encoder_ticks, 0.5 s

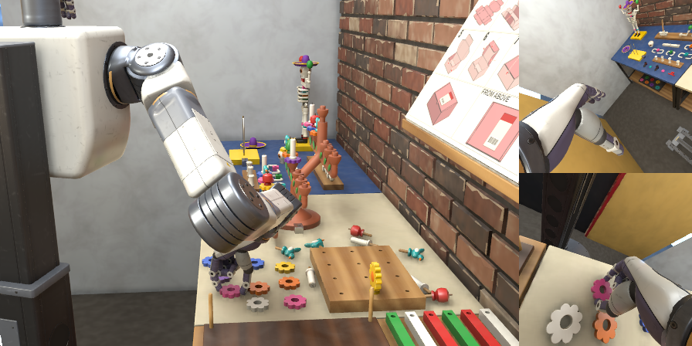R joints -53 35 24 122 79 -78 -96, 156 -329 15, -1 0 -100, 2 100 0, 24, tips 15 20 124, 15 75 126, 6 43 74, -10 40 66, -21 39 59. L joints 120 54 -78 92 86 -97 37, 548 299 587, 0 0 -100, -100 0 0, 96, tips 15 12 123, 21 -106 124, 4 -106 125, -13 -107 122, -28 -104 102. Torso joints 760. Base. Camera -920 -696 601, 93 26 -28, 27 -96 -1
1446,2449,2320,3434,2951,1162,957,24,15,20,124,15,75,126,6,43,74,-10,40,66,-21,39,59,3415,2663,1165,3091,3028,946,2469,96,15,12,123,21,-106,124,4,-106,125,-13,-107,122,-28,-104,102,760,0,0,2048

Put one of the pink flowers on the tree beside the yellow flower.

1445,2460,2335,3465,2958,1150,991,8,16,38,120,17,56,121,6,43,69,-10,40,60,-20,39,55,3415,2664,1165,3090,3028,946,2469,96,15,12,123,21,-106,124,4,-106,125,-13,-107,122,-28,-104,102,760,0,0,2048
